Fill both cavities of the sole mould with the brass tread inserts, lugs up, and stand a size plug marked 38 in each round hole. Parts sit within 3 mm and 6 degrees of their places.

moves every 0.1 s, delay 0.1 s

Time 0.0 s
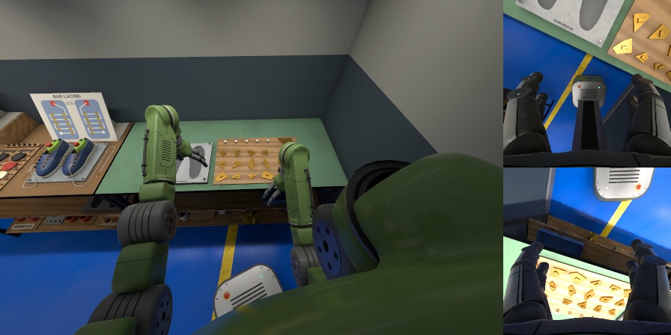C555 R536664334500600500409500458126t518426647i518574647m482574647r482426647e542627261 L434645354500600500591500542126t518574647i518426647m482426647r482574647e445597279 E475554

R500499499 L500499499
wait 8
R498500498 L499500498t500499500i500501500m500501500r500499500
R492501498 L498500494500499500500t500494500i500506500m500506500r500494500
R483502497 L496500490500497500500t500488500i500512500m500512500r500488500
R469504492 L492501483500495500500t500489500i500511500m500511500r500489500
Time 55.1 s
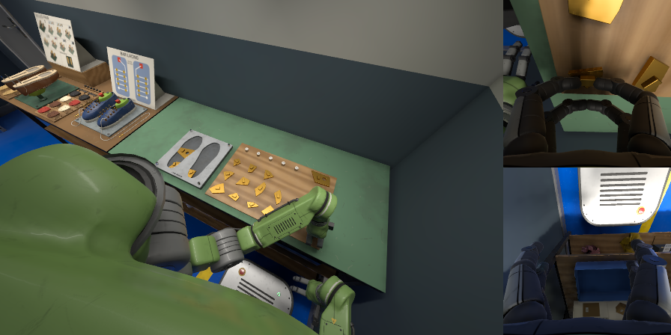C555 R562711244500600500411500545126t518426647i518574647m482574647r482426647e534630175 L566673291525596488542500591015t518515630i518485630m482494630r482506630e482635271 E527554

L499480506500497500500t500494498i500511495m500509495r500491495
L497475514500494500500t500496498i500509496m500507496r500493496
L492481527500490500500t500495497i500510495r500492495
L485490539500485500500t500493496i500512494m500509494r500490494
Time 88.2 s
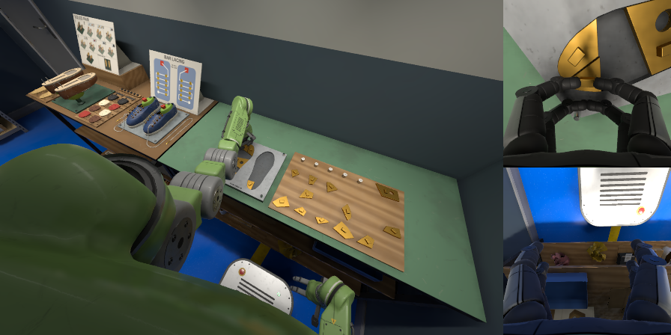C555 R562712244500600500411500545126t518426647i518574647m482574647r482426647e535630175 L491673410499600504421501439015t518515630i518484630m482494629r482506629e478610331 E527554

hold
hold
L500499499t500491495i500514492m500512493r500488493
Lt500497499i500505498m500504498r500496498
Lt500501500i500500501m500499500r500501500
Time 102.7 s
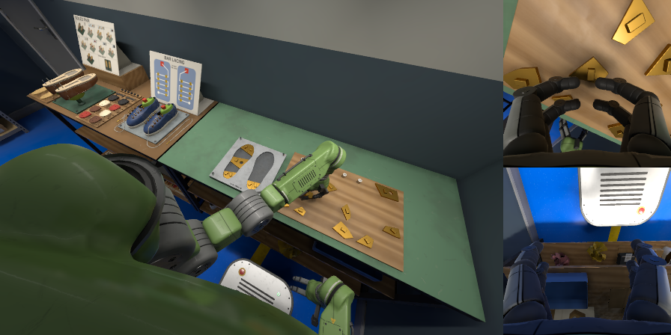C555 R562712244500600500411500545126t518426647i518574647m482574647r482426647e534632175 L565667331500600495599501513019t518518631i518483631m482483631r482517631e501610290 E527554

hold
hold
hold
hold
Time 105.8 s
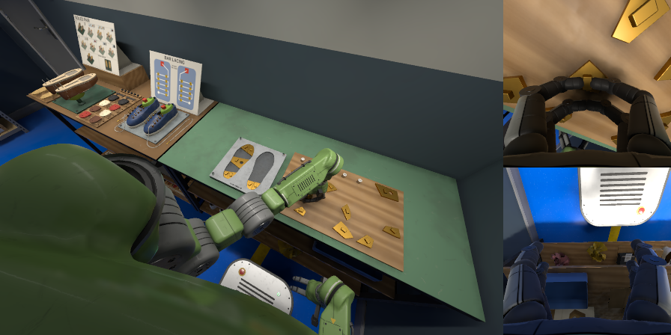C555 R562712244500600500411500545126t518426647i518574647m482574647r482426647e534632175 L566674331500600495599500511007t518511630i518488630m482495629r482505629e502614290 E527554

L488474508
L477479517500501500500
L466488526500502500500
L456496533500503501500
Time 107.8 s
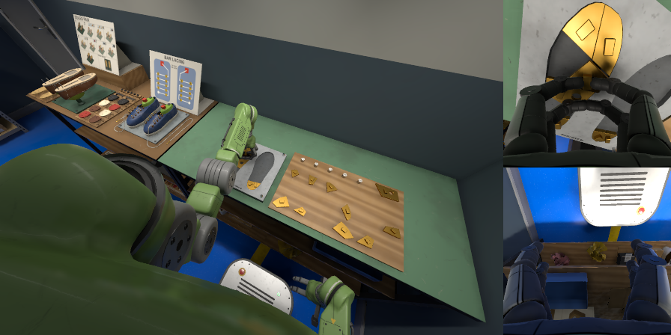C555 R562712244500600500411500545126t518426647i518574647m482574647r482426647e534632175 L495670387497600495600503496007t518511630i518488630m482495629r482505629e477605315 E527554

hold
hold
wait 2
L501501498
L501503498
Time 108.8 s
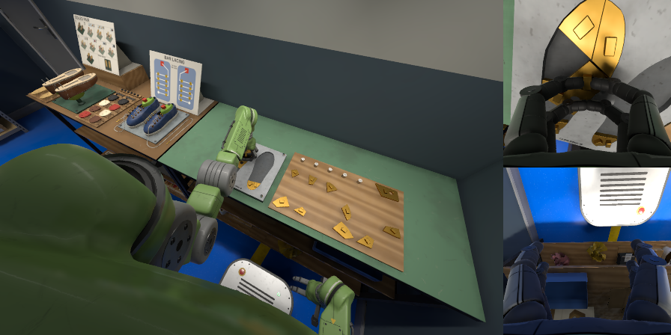C555 R562712244500600500411500545126t518426647i518574647m482574647r482426647e534632175 L495673386497600495600503496007t518511630i518488630m482495629r482505629e477606315 E527554

L501502498
hold
L500500498
hold
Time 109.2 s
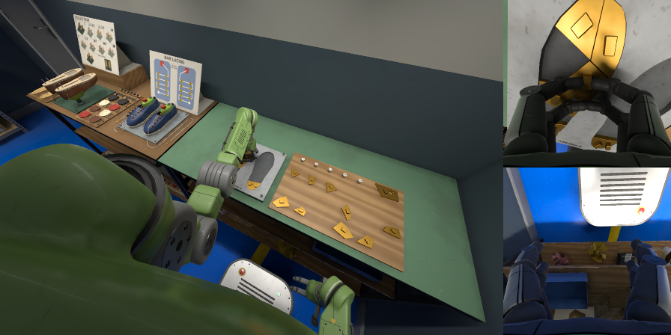C555 R562712244500600500411500545126t518426647i518574647m482574647r482426647e534632175 L495674386497600495600503496007t518511630i518488630m482495629r482505629e478607314 E527554

L500499499
hold
Lt500492495i500514492m500511493r500489493
Lt500497499i500505498m500504498r500496498
Lt500501500i500499500m500499500r500501500
Lt500501500
Lt500502500i500498500m500499500r500501500
Lt500502500i500498500m500498500r500502500
Lt500505500i500496500m500494500r500506500
Lt500505500i500496499m500493500r500508500
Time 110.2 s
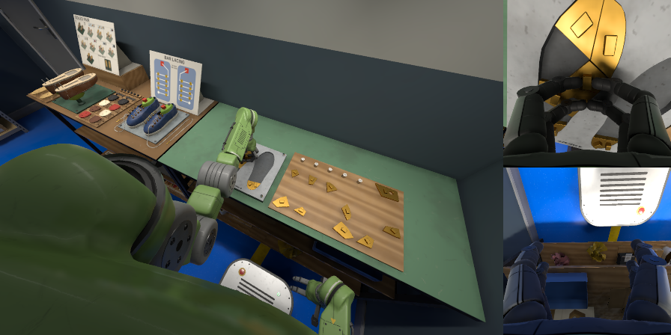C555 R562712244500600500411500545126t518426647i518574647m482574647r482426647e534632175 L495674386497600495600503496012t518513630i518486631m482492629r482508630e478607314 E527554

Lt500505500i500497500m500494501
Li500499500m500496501r500504501
L500499499i500502500
L500494499t500500501i500502500
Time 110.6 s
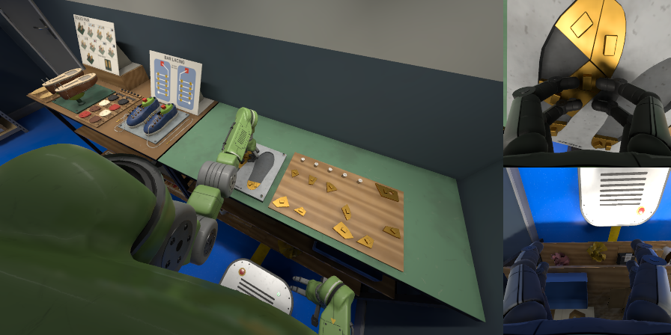C555 R563712244500600500411500545126t518426647i518574647m482574647r482426647e534632175 L495674386497600495600503496021t518519630i518482631m482485630r482515630e478607314 E527554

L501488497499498500500i500499500m500498500r500502500
L506483490499493500500t500498500i500499500
L513482481498487500500
L523487469497478500500
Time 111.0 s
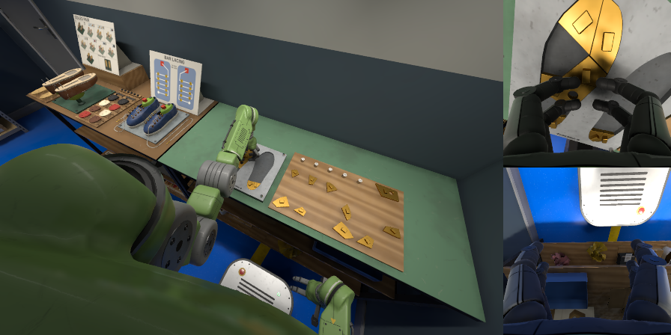C555 R563712244500600500411500545126t518426647i518574647m482574647r482426647e534632174 L496670384497600494600503500020t518519631i518483631m482483630r482517630e478605313 E527554

L531494459495469499500
L537498450495462498500
L541499445494458496500
L542500444494456495500e498518463
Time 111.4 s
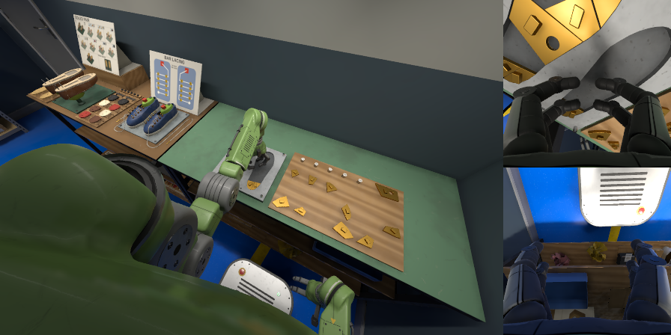C555 R562712244500600500411500545126t518426647i518574647m482574647r482426647e534632175 L509666368503599490591502542019t518518631i518483631m482483630r482517630e479609302 E527554

Re500500501 L542500444495455495500e495521461
L540499445496456494500
L538499447497457493500
L533499453498462494500
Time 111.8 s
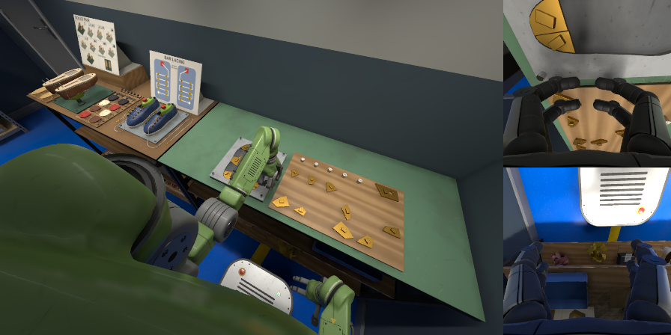C555 R563712244500600500411500545126t518426647i518574647m482574647r482426647e534632175 L527666344517598491546500589019t518518631i518483631m482483630r482517630e477619285 E527554

L527500461498469495500
L519500473498478496500
L511500485499487497500
L505500493500494498500
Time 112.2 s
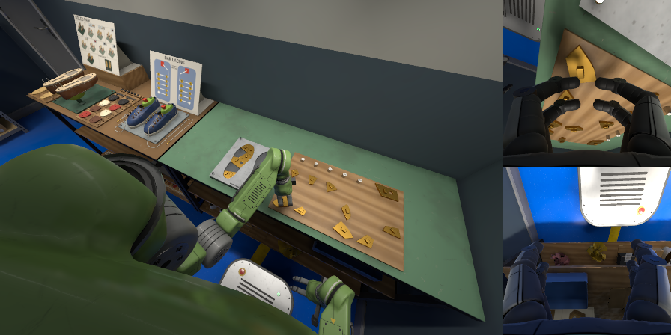C555 R563712245500600500411500545126t518426647i518574647m482574647r482426647e534632175 L540665328526596500501500600019t518518631i518483631m482483630r482517630e473627274 E527554

hold
hold
hold
hold
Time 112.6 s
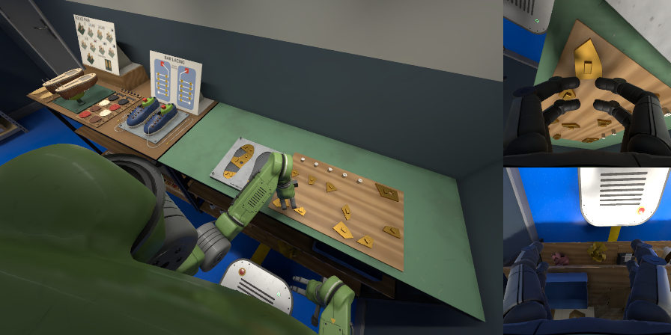C555 R563712244500600500411500545126t518426647i518574647m482574647r482426647e534632175 L541665326528596502495500600019t518518631i518483631m482483630r482517630e472628272 E527554

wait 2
L499503500
L499507500500501500500
L499513500500502500500
L499516500500502501500t500497500i500503500m500502500r500497500
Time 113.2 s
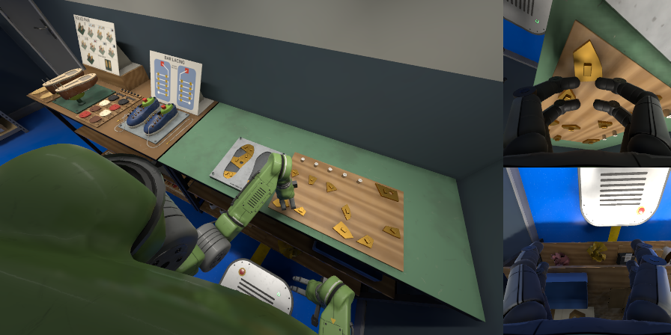C555 R563712244500600500411500545126t518426647i518574647m482574647r482426647e534632175 L541668327528596501496500600019t518518631i518483631m482483630r482517630e472628272 E527554

L500514500t500495500i500505500m500504500r500495500
L500510499500501500500t500495500i500505500m500504500
L500505499t500496500i500505500m500504500r500495500
L499503500t500499500i500502500m500504500r500495500
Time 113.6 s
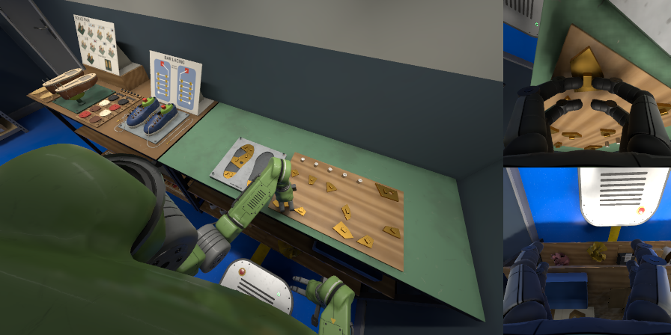C555 R562712244500600500411500545126t518426647i518574647m482574647r482426647e534632175 L541673326527596500498500600010t518513631i518487631m482486630r482513630e472630272 E527554

Lt500502500i500499500m500504500r500495500
Lm500505500r500495500
Lm500505500r500495500
Lm500505500
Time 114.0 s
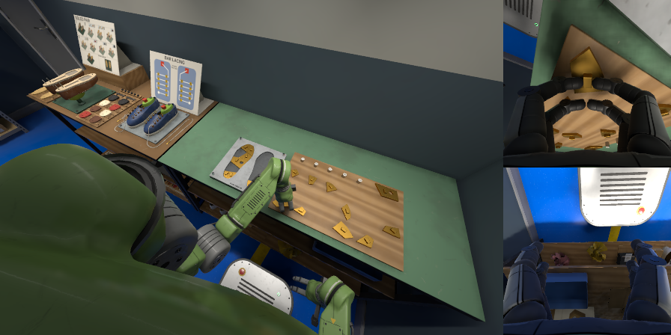C555 R562712244500600500411500545126t518426647i518574647m482574647r482426647e534632175 L541673327527596500498500600011t518514630i518487630m482491630r482507631e472630272 E527554

Lt500498499i500503499m500502498r500498498
Lt500494498i500509496m500508495r500492494
Lt500490495i500515492m500513490r500486490
Lt500490495i500516491m500515490r500485490
Lt500490495i500517491m500516490r500484490
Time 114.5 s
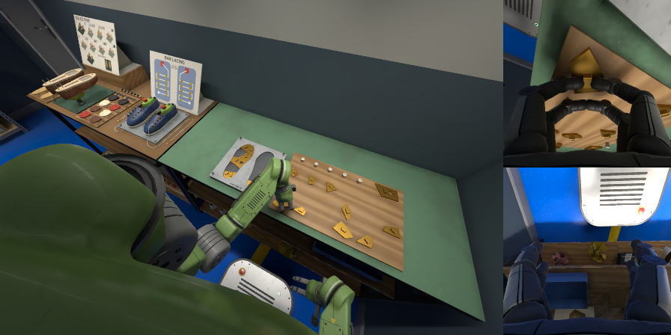C555 R562712244500600500411500545126t518426647i518574647m482574647r482426647e534632175 L541674327527596500498500600007t518511629i518488629m482494629r482505629e472630272 E527554

Lt500490494
L500500500i500517490r500484489
L500495500
L499488501
L496479505500498499500t500491495i500515491m500514491r500485490
L492474511500497500500t500489494i500517490m500516490r500484489
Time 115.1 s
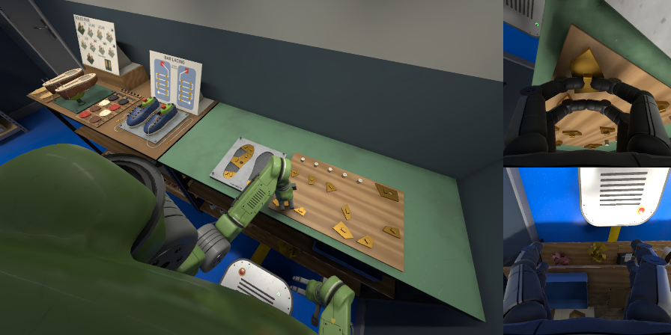C555 R562712244500600500411500545126t518426647i518574647m482574647r482426647e534632175 L540670327527596500498500600007t518511630i518489630m482494630r482505630e472629272 E527554

L485480522500495500500
L477489534500492500500i500517489m500516489
L470495545500489500500
L465498552499487501500
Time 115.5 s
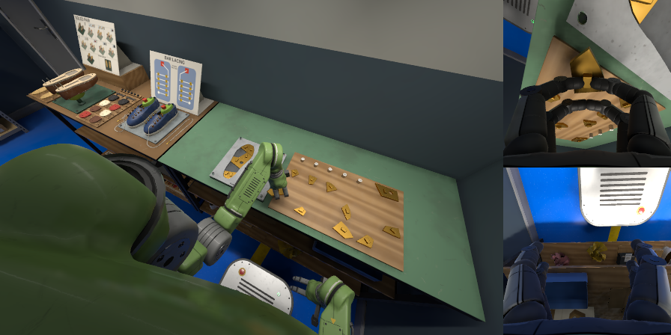C555 R562712244500600500411500545126t518426647i518574647m482574647r482426647e534632175 L534664336528596502490500600007t518511630i518488631m482494630r482505630e473627276 E527554

L462499555499486501500
L462499556500486501500
L462499556501486501500
L461499556501485500500
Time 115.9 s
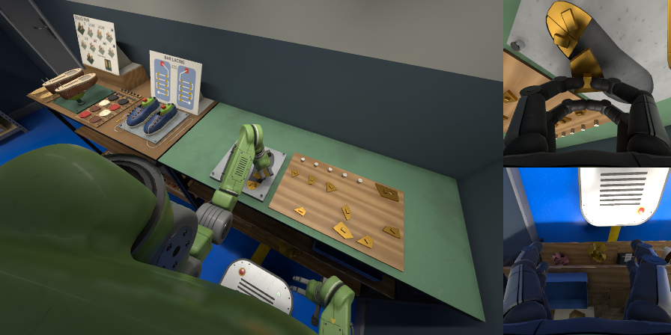C555 R563712244500600500411500545126t518426647i518574647m482574647r482426647e534632175 L517663363526596507468502595007t518511630i518488631m482494630r482505630e474625287 E527554

L461499555501485500500
L462498554501486501500
L465498550501487501500
L469499543500488501500
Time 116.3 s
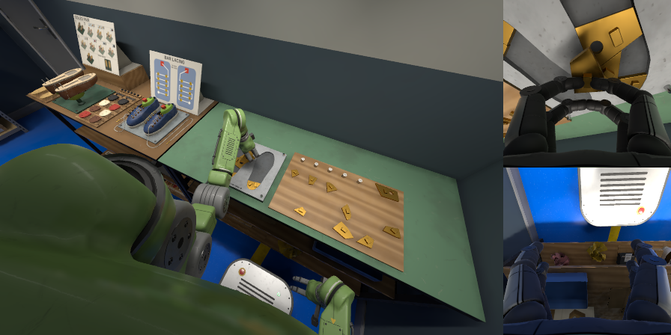C555 R563712244500600500411500545126t518426647i518574647m482574647r482426647e534632175 L500664387525596512449502586007t518511630i518488631m482494630r482505630e472621303 E527554

L477503532501491501500
L485507521501494500500
L493509510501497500500
L498508503
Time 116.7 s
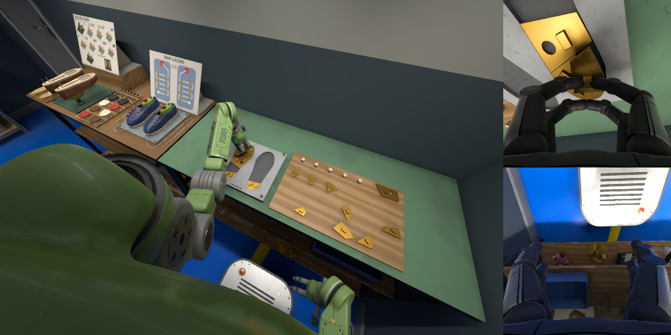C555 R563712244500600500411500545126t518426647i518574647m482574647r482426647e535631174 L491666399523596514440503580007t518511630i518488631m482494630r482505630e469617314 E527554

L501505499
hold
hold
hold
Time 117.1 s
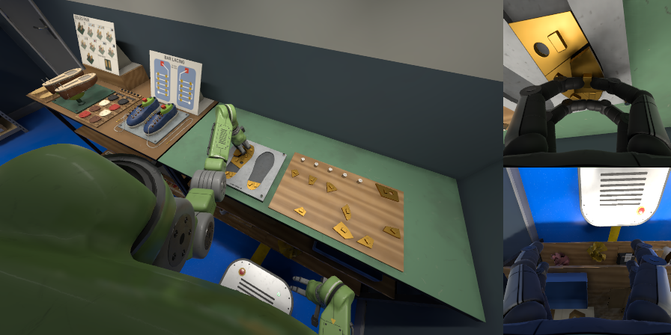C555 R563712244500600500411500545126t518426647i518574647m482574647r482426647e535632175 L491668400523596515439502579007t518511630i518488631m482494630r482505630e469617314 E527554

hold
hold
L500498498
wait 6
L501500499500500501500
L501502499501501502500
hold
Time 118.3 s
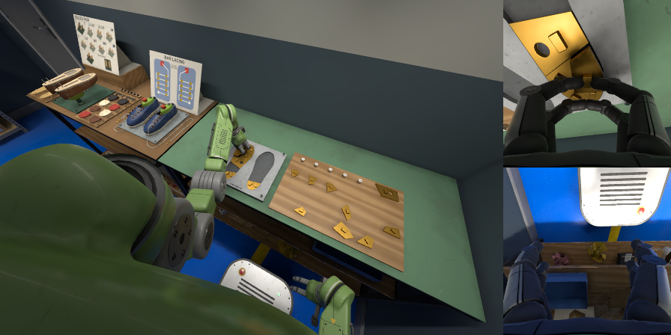C555 R563712244500600500411500545126t518426647i518574647m482574647r482426647e535632175 L491669400522596515439502579007t518511630i518488631m482494630r482505630e469618314 E527554

L500500499
L500502499
L500504499
L500502499
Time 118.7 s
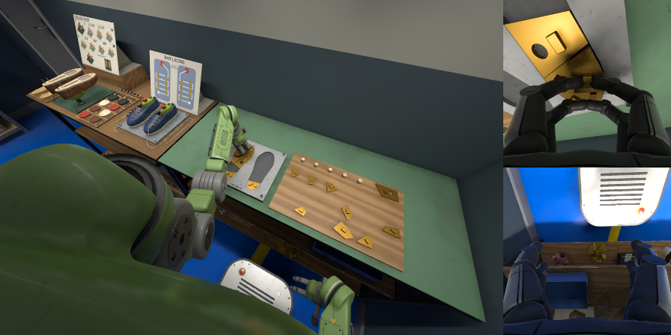C555 R563712244500600500411500545126t518426647i518574647m482574647r482426647e535632175 L491670400521596515440501580007t518511630i518488631m482494630r482505630e470618314 E527554

hold
hold
L500500499
hold
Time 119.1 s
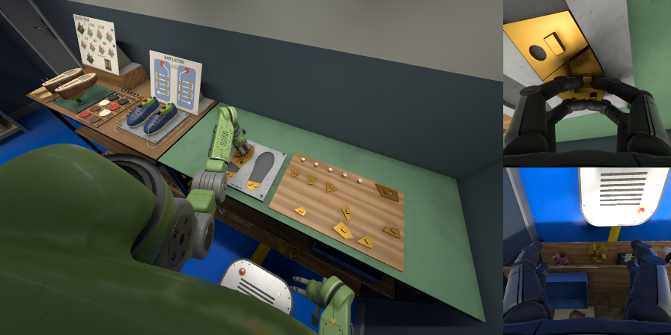C555 R563712244500600500411500545126t518426647i518574647m482574647r482426647e535632175 L491671400521596515440501580007t518511630i518488631m482494630r482505630e470619314 E527554

L500500499
hold
hold
hold
L500500499
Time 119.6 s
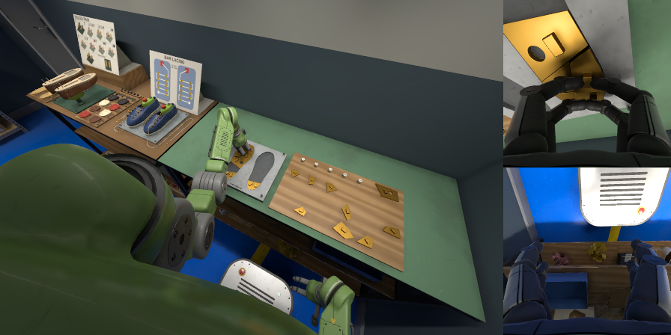C555 R563712244500600500411500545126t518426647i518574647m482574647r482426647e535632175 L491672400521596515440501580007t518511630i518488631m482494630r482505630e470619314 E527554

L500501499t500492495i500513492m500512492r500487492
Lt500497499i500505498m500505498r500495498
L500499499t500501500i500499500m500499500r500501500
Lt500501500
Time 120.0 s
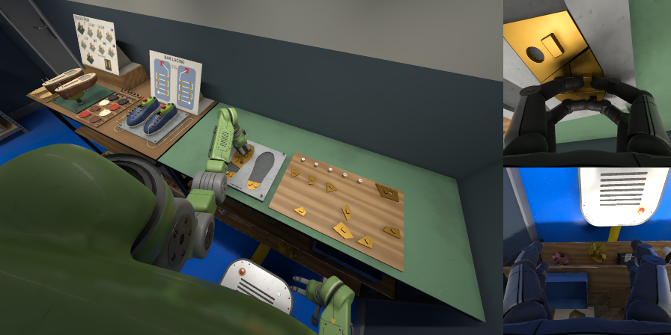C555 R563712244500600500411500545126t518426647i518574647m482574647r482426647e535632175 L491672400521596515440501580008t518512631i518488631m482494630r482505630e470619314 E527554

Lt500502499i500498499m500498499r500502499
Lt500502499i500498499m500498499r500502499
Lt500505500i500495500m500493500r500507500
Lt500503500i500497500m500493501r500508501
Lt500501500i500499500
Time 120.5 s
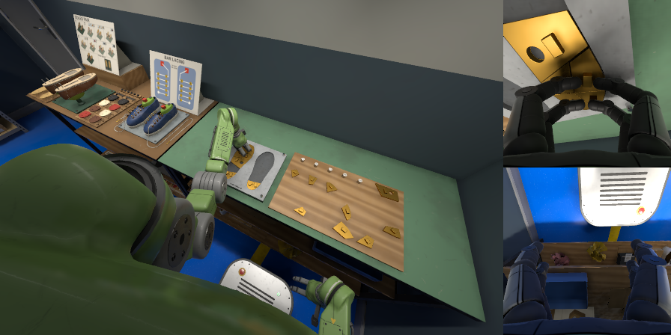C555 R563712244500600500411500545126t518426647i518574647m482574647r482426647e535632175 L491672400521596515440500580017t518516630i518484631m482488630r482511630e470619314 E527554

Li500501500
L500498499r500502500
L500493499m500499500
L501488497t500501500i500499500m500498500r500502500
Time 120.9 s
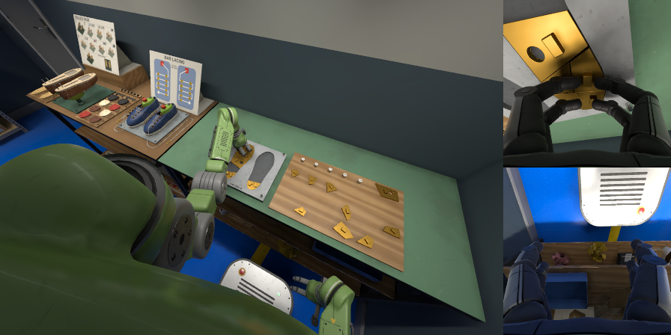C555 R563712244500600500411500545126t518426647i518574647m482574647r482426647e535632175 L491672400521597515440501580017t518516630i518484631m482485631r482515631e470619314 E527554

Re500500499 L506485491500503500500m500498500e502494495
L512484484500506500500
L521489474500511500500
L529495465500515500500
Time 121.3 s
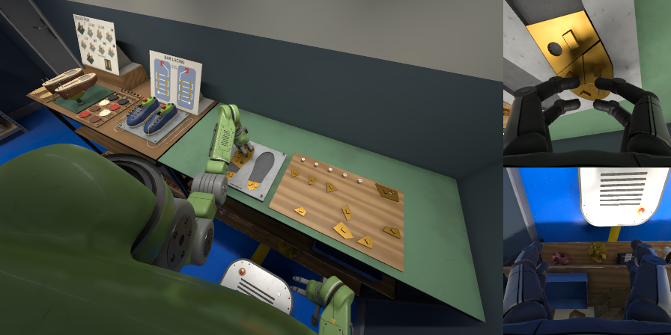C555 R563712244500600500411500545126t518426647i518574647m482574647r482426647e535632174 L495666395522596515445500584019t518517630i518483631m482483631r482517631e470617311 E527554

L536499456500518500500
L540499452499519499500
L541499450499520499500
L540500449500521500500
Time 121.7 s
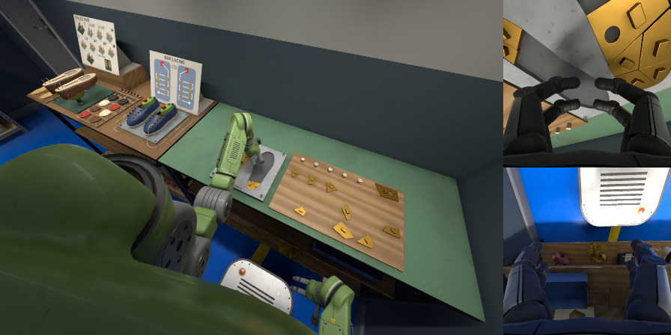C555 R563712244500600500411500545126t518426647i518574647m482574647r482426647e534632175 L510665377525596508469500595019t518517630i518483631m482483631r482517631e474621300 E527554

L540500449500521500500
L540500449499521499500
L540500449499521499500
L539500450499521499500
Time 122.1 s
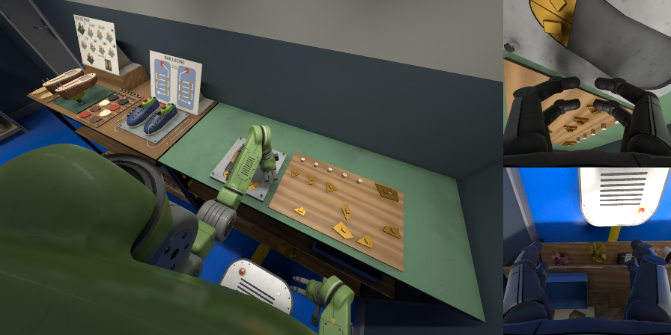C555 R563712244500600500411500545126t518426647i518574647m482574647r482426647e534632175 L528665355527596501500499600019t518517630i518483631m482483631r482517631e476623289 E527554

L539500450499521499500
L539500449499521500500
L538500450499520500500
L537500452499520499500
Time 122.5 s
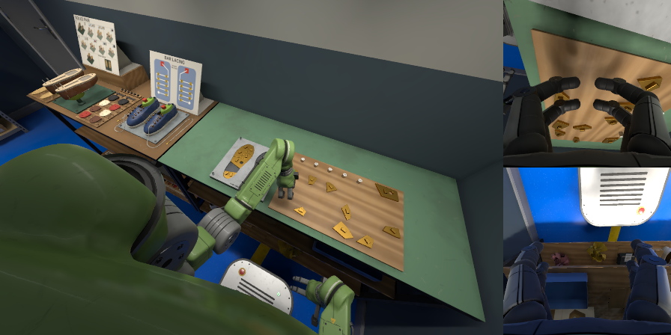C555 R562712244500600500411500545126t518426647i518574647m482574647r482426647e534632175 L545665333525596492530500595019t518517630i518483631m482483631r482517631e479624282 E527554

L533500457499518499500
L526499465499514499500e509497495
L518499475499510499500e506497497
L510499486500506499500e504498498
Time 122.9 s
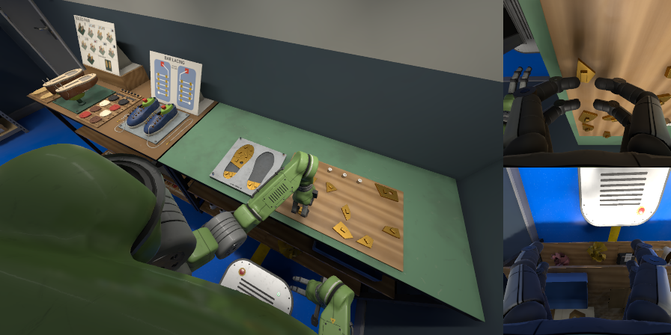C555 R562713244500600500411500545126t518426647i518574647m482574647r482426647e534632175 L558666316523596486552500585019t518517630i518483631m482483631r482517631e483624279 E527554

L504500494500503499500e501500499
L501500498e500500500
hold
hold
hold
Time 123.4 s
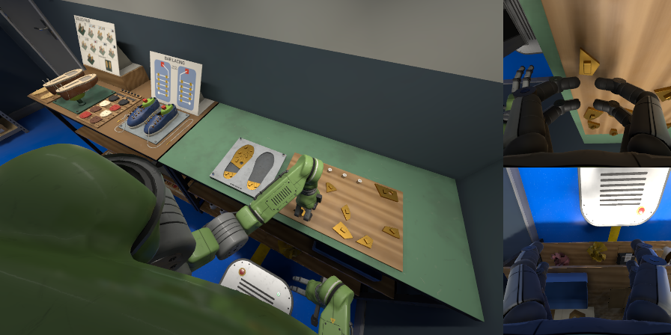C555 R562713244500600500411500545126t518426647i518574647m482574647r482426647e534632175 L560666313523596485556500583019t518517630i518483631m482483631r482517631e485624279 E527554

hold
hold
hold
L499500500
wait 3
Re500505499 L499502500500499500500
L499507501500497500500
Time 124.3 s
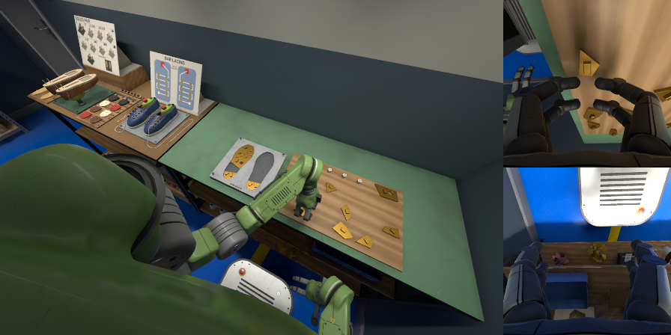C555 R562713244500600500411500545126t518426647i518574647m482574647r482426647e534632175 L560666313523596485555500583019t518517630i518483631m482483631r482517631e484624279 E527554

L499512501500497500500
L499515501500497500500t500497500i500503500m500503500r500497500
L499515500t500495500i500505500m500505500r500495500
L499510499t500495500i500505500m500505500r500495500
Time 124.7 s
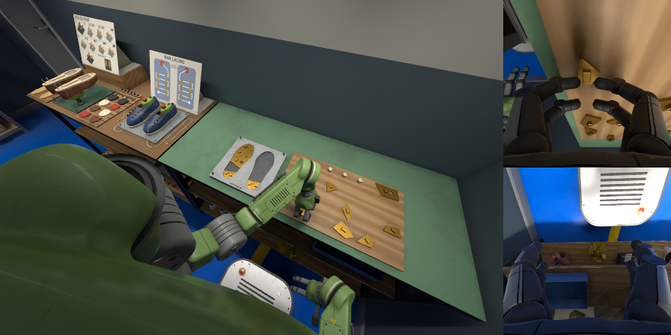C555 R562712244500600500411500545126t518426647i518574647m482574647r482426647e534632175 L559671314523596486552500586016t518516630i518484631m482484631r482516631e484625278 E527554

L499505499i500505500m500505500r500495500
L499504500t500497501i500500499m500505500r500495500
Lt500502500i500499500m500505500r500495500
Lm500505500r500494500
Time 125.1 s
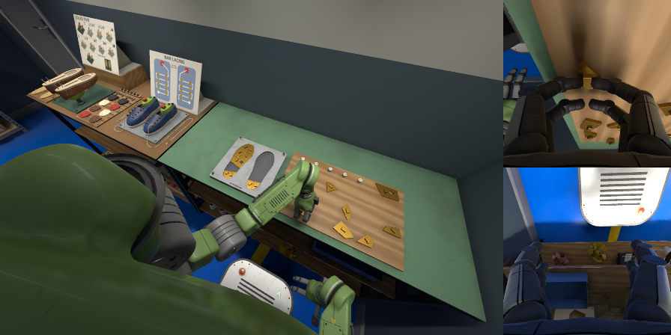C555 R562712244500600500411500545126t518426647i518574647m482574647r482426647e534632175 L559673314524596486552500586009t518512631i518487630m482490631r482510631e483626278 E527554

Lt500501500r500497499
Lt500495498i500506497m500505496r500495496
Lt500491496i500512494m500511492r500489492
Lt500489494i500517490m500515489r500485489
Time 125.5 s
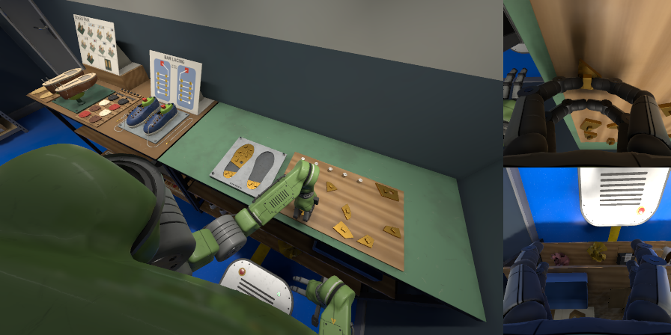C555 R562712244500600500411500545126t518426647i518574647m482574647r482426647e534632175 L559673314524596486551500586008t518511629i518487629m482494630r482506630e483626278 E527554

Li500516491
Lt500490494i500517491m500515490r500485490
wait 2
L499495500
L499488500
L495479503500502500500t500493496i500512493m500510494r500490494
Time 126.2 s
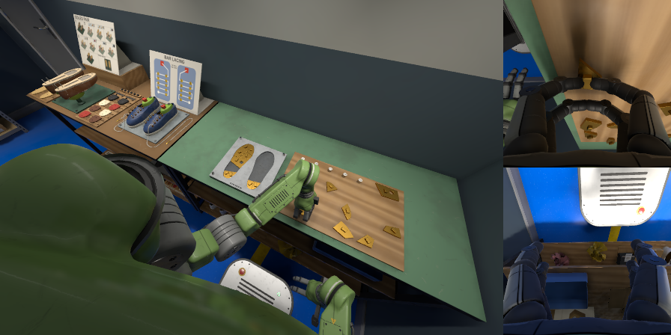C555 R562712244500600500411500545126t518426647i518574647m482574647r482426647e534632175 L559672314524596486552500586007t518511630i518488630m482495629r482505629e483626278 E527554

L489475507500504500500t500495498i500507496m500505497r500494497
L480480513500508500500t500494497i500509495m500507496r500493496
L470490520499512500500t500493496i500511494m500509495r500491494
L460496527499516501500t500492495i500513493m500511494r500489493
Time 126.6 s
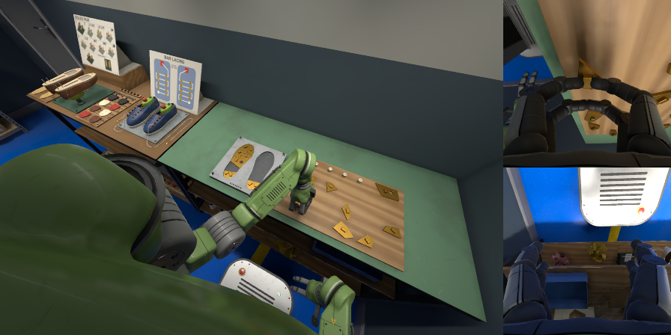C555 R562712244500600500411500545126t518426647i518574647m482574647r482426647e534632175 L553663318523596484559500581007t518511630i518488630m482494629r482505629e483623279 E527554

L453499531500519501500t500491495i500514492m500512493r500488492
L450499533500520501500t500490493i500516490m500514491r500486490
L449500533500520501500t500489493r500485490
L449499534500520501500
